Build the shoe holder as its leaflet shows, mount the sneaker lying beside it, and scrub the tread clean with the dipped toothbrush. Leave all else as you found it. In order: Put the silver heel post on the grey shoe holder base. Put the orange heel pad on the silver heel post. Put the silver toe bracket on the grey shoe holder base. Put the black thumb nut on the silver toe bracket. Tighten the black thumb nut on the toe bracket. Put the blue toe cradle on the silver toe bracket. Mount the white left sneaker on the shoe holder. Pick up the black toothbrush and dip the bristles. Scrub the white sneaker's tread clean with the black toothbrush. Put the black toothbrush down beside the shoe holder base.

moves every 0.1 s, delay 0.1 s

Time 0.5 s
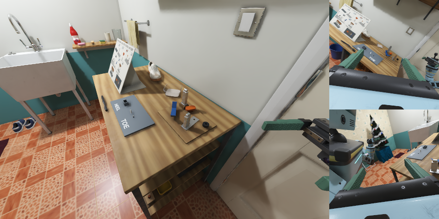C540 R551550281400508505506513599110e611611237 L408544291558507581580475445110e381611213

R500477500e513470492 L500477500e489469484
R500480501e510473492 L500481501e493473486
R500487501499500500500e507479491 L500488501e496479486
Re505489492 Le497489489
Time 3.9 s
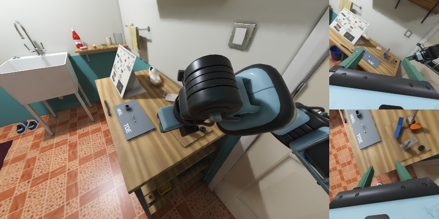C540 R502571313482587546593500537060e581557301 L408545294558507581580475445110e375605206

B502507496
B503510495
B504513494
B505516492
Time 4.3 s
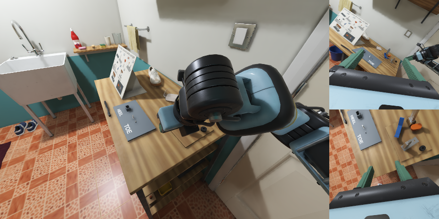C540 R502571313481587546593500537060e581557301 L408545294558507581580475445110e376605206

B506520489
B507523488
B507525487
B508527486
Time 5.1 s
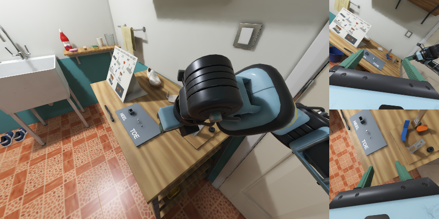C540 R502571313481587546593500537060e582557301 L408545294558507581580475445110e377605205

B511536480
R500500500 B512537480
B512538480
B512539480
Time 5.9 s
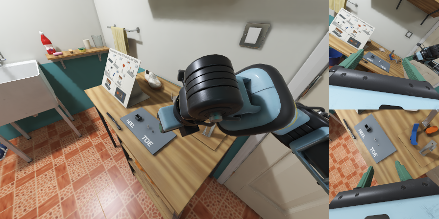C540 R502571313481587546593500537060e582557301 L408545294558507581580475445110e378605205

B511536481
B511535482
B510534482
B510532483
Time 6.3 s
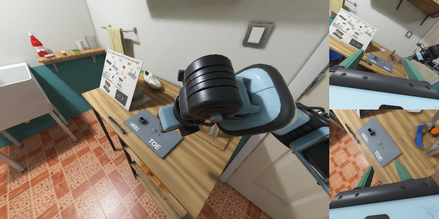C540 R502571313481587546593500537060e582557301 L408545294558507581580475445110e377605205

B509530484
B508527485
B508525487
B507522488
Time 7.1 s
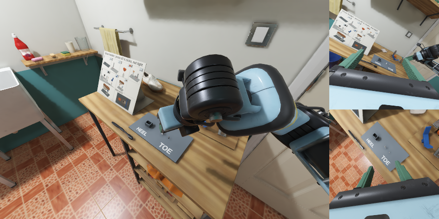C540 R502571313482587546593500537060e581557301 L408545294558507581580475445110e376605206

B502506496
B501503498
B502503498
B506507496
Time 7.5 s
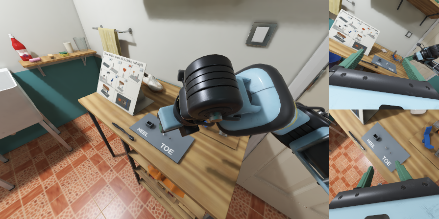C540 R502571313482587546593500537060e581557301 L408545294558507581580475445110e375605206

B511514491
B517520487
B523526483
B527530480
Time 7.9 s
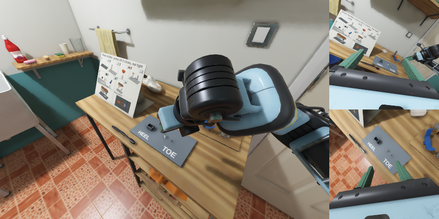C540 R502571313481587547593500537060e582557301 L408545294558507581580475445110e377605204

B529532478
B530533477
B529533477
B528531479
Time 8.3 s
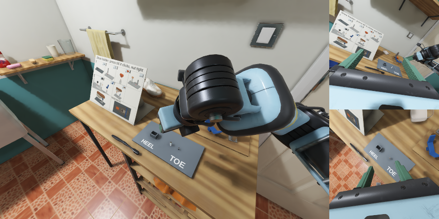C540 R502571313481587546593500537060e582557300 L408545294558507581580475445110e377605203

B525528481
B521524484
B517520487
B512513491
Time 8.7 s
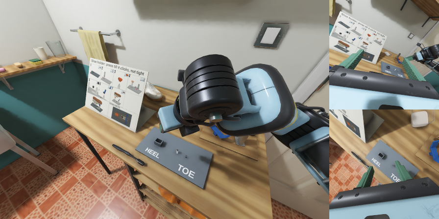C540 R502571313482587546593500537060e582557300 L408545294558507581580475445110e377605204

B505506495
hold
hold
hold
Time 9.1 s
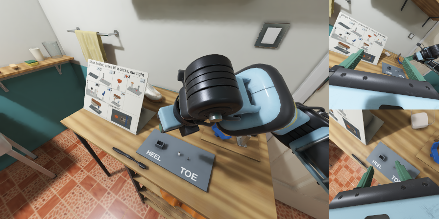C540 R502571313481587546593500537060e581557301 L408545294558507581580475445110e375605206

hold
hold
hold
R507499504500498500486e512494497
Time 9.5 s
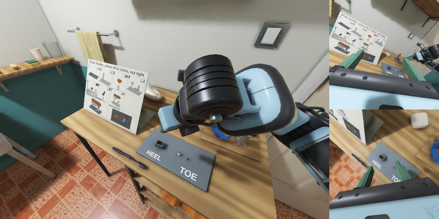C540 R502571313482587546593500537060e581557301 L408545294558507581580475445110e375605206

R514498510500496500500e526486494
R525498517500493500500e542481487
R533498522500491500500e547489482
R539498525500490501500e547500477
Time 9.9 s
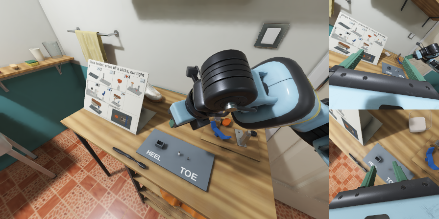C540 R510571319478587545590499544046e591552298 L408545294558507581580475445110e376606206

R541501527500489501500
R542503528500488500500
R543505528500488500500e532511475
R542506528501489500500
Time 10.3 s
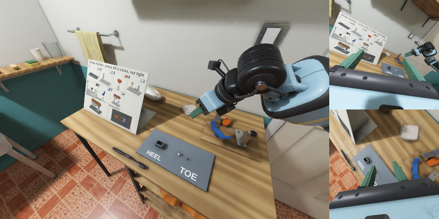C540 R528572330471587540581500559046e610554288 L408545294558507581580475445110e375605206

R542508528501489500500
R542508528501489500500
R542510528500488500500
R541511528501488500500
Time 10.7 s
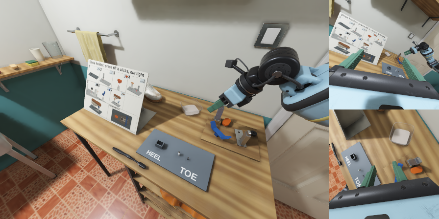C540 R546575342464587535570500572046e620557278 L408545294558507581580475445110e375605206

R541513527501489500500
R538514525501490499500
R534514523500491499500
R526512517500493500500
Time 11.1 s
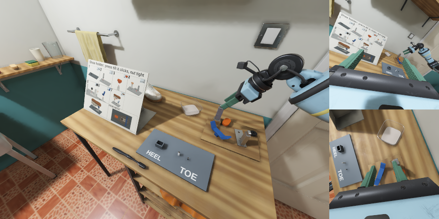C540 R563581354459587528557500582046e623559275 L408545294558507581580475445110e375605206

R517508511501495500500
R508504505
hold
hold
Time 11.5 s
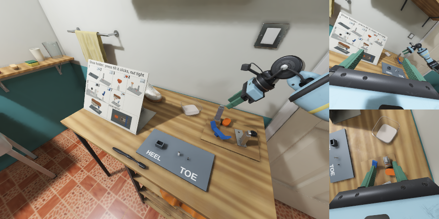C540 R570584358457586526552500586046e622560276 L408545294558507581580475445110e375605206

hold
hold
R499506502
R497513504500498500500
R495522507499497500500
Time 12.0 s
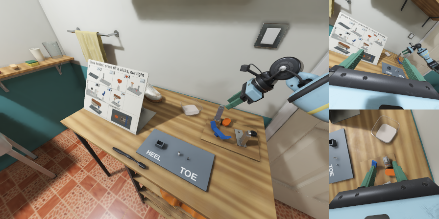C540 R569586358457586526552500586046e622560276 L408545294558507581580475445110e375605206

R493527509499497499500
R493527508500497499500
R493523507
R494518505500499500500
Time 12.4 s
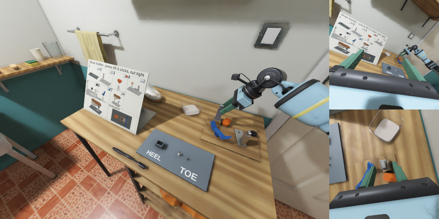C540 R567597362456587523547500588046e619564278 L408545294558507581580475445110e375605206

R494515504500499500500
R494512504
R495509503
R497505501
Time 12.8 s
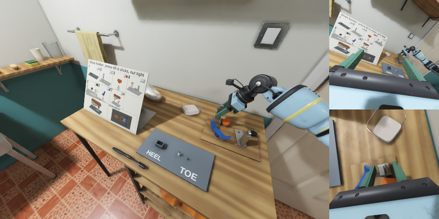C540 R564603363456587523546500589046e616567280 L408545294558507581580475445110e375605206

R499502500
hold
R500500500500500500460
R500500500500500500460
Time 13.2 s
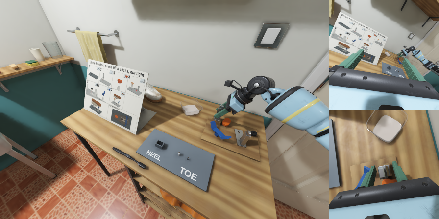C540 R563604363456587523546500589046e616567280 L408545294558507581580475445110e375605206

R500500500500500500460
hold
hold
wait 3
R500492500
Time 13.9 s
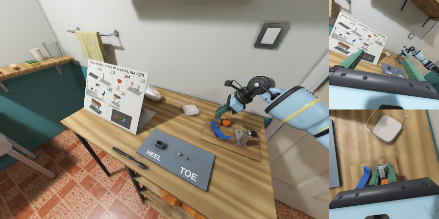C540 R563604363456587523546500589016e616567280 L408545294558507581580475445110e375605206

R500483500
R500473500
R500469500
R497468498
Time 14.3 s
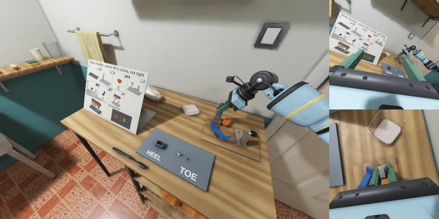C540 R563598363456587523546500589015e616565281 L408545294558507581580475445110e375605206

R492471496
R479480490
R466491484e499498501
R457500479e497500503
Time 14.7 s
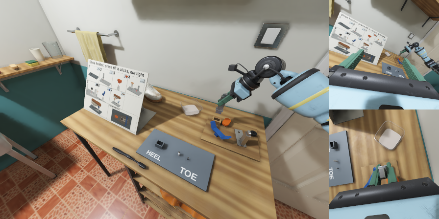C540 R559586362456587523547500589015e615561282 L408545294558507581580475445110e375605206

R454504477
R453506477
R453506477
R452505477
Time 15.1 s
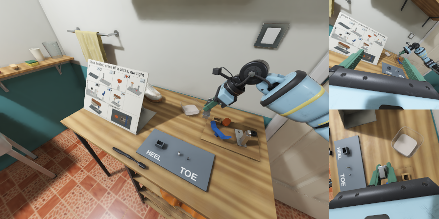C540 R540587352457587523547499588015e613562284 L408545294558507581580475445110e375605206

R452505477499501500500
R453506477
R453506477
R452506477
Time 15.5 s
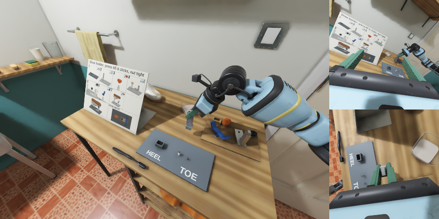C540 R519589342457587523548500588012e605565289 L408545294558507581580475445110e375605206

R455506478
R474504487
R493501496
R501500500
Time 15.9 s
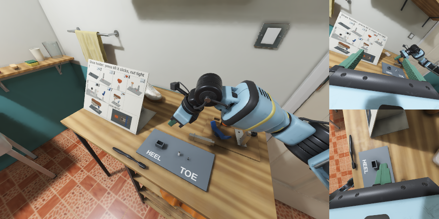C540 R502591334457587523548500588000e595567294 L408545294558507581580475445110e376605206

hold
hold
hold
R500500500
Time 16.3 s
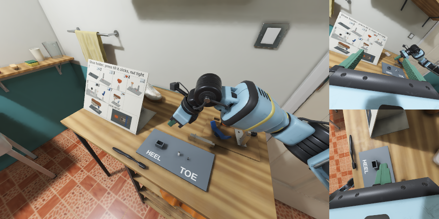C540 R502591334457587523548500588000e595567294 L408545294558507581580475445110e375605206

R501500500500500500536
R507502499501500501500
R516503499501500502500
R529506498502499503500
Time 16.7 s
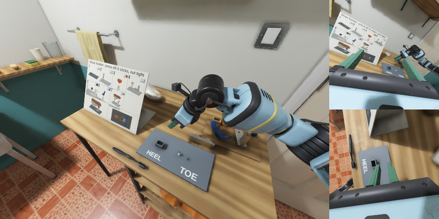C540 R504592333456586524548500588028e596567294 L408545294558507581580475445110e375605206

R540508497502498505500
R547509496503498506500
R550510496503499506500
R550510496503499506500
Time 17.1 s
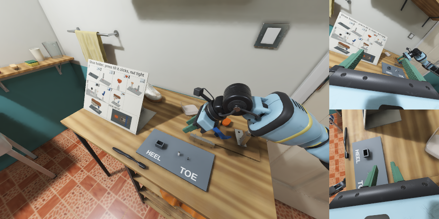C540 R522595332449582526546500589036e612570282 L408545294558507581580475445110e375605206

R546509497503498505500
R535507498502499504500
R523505499501499503500
R512503499
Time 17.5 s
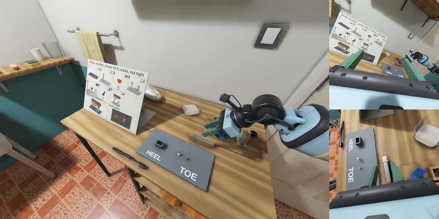C540 R539599331443577528544500590036e627569266 L408545294558507581580475445110e375605206

R505501500
hold
hold
hold
R497507501501501501493
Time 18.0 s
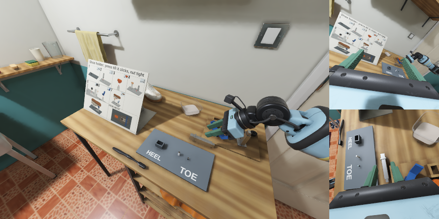C540 R541599330442577528543500590036e629568263 L408545294558507581580475445110e375605206

R493515501
R491521502501500502500e497507501
R491524503501500502500
R493521502
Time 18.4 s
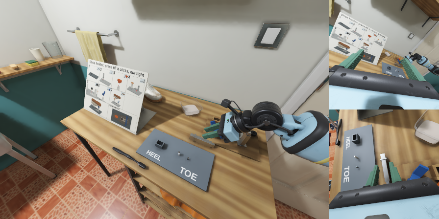C540 R539605331441575529544500590029e628570263 L408545294558507581580475445110e375605206

R494516501500501501500
R496513502
R497512502
R497510502
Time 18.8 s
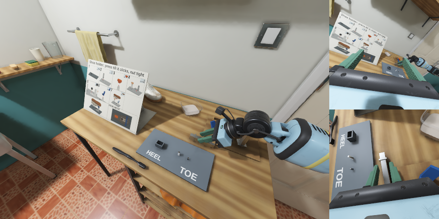C540 R536612332440574530545500589029e627574264 L408545294558507581580475445110e375605206

R498509501
R499506500
hold
hold
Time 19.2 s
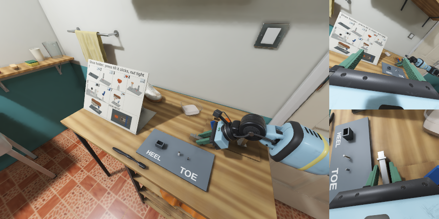C540 R535616332440574530545500589029e626576264 L408545294558507581580475445110e375605206

R500500500500500500471
hold
hold
hold
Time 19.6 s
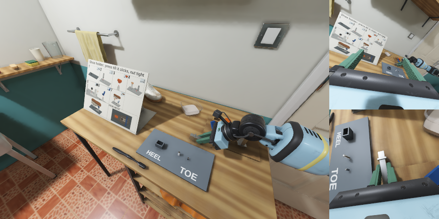C540 R535616332440574530545500589016e626576264 L408545294558507581580475445110e375605206

hold
hold
R500492500
R500483500
R499474500501499499500
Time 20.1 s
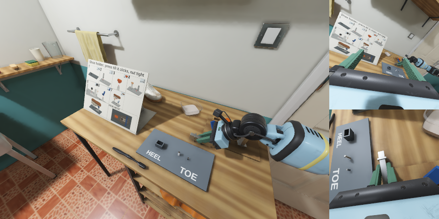C540 R535614332440574530545500589015e626575264 L408545294558507581580475445110e375605206

R498470500502498499500
R495470499505494497500
R492474498509488495500
R488478498513482492500
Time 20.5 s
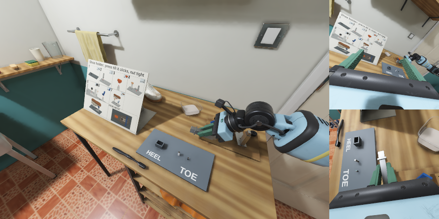C540 R534602332441575530539494592015e626572266 L408545294558507581580475445110e375605206

R484481498517478490500
R482484498519476488500e490493516
R482486497520476488500
R483489497521476488500
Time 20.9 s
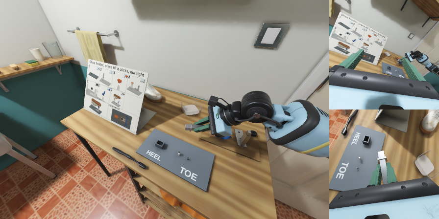C540 R527594331443576530504466594015e622569272 L408545294558507581580475445110e375605206

R482491497521475488500
R482492498521475488500
R482492499521475488500
R482494498521476488500
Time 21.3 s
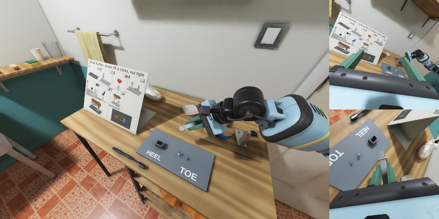C540 R519590330444576533463442572015e617568278 L408545294558507581580475445110e375605206

R482495498521476488500
R482496498522475489500
R482497498522475489500e491494509
R482498498522476489500
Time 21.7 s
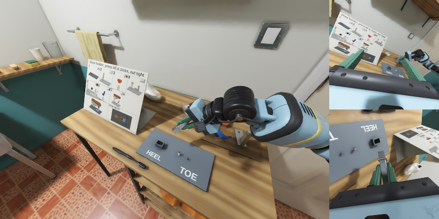C540 R511588329444575536432434531015e613567283 L408545294558507581580475445110e375605206

R481499498522476489500
R481500498522476489500
R482501498522476490500
R482502498523475490500
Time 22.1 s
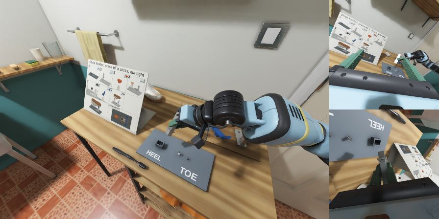C540 R503588329442571540419444483015e608565287 L408545294558507581580475445110e375605206

R481503498523475490500
R481505497522475490500
R481508497522476490500
R482510498521477491500
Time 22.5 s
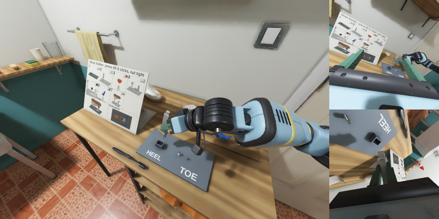C540 R495590328437567541428470438015e605565289 L408545294558507581580475445110e375605206

R484511498519479493500e494497504
R488510498515483494500e496497503
R491509498511487495500
R494511499507492497500
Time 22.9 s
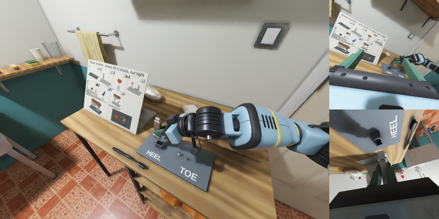C540 R489595327433563538448496415015e602564291 L408545294558507581580475445110e375605206

R498512500
R500508500
R501503499500500500500
hold
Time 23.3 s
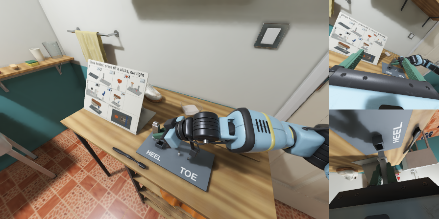C540 R487599327432563538452500412015e601566291 L408545294558507581580475445110e375605206

R500499500
hold
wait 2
R505500498
R509502496
